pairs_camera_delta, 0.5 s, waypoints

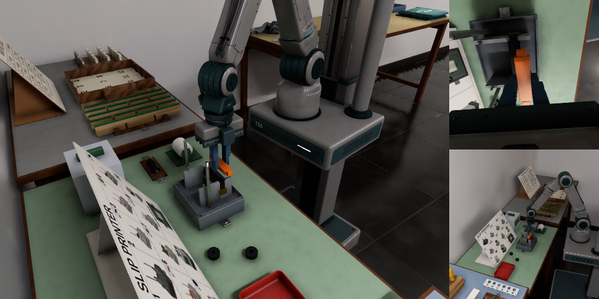R -11 32 805, 2 84 55, 85 -30 43, 21. Base. Camera 610, -2 -83 -55

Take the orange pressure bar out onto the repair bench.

position x=+101 y=+62 z=-7 rotation rx=+0.1 ry=+0.0 rz=-0.1 grip=-21 | base forward=+0 left=+0 turn_left=+0.0
